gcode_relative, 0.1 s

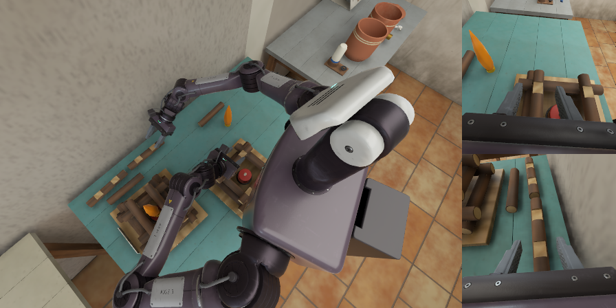R 629 -59 70, 23 73 -64, 95 -30 0, 55. L 251 -129 183, -20 -78 -59, -97 25 -1, 52. Base. Camera 157 190 964, 13 -37 -92, -89 -45 5

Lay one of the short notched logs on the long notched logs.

T1 G91 G1 X1.8 Y4.5 Z-0.1 A-0.1 B0.0 C0.3 S54.9
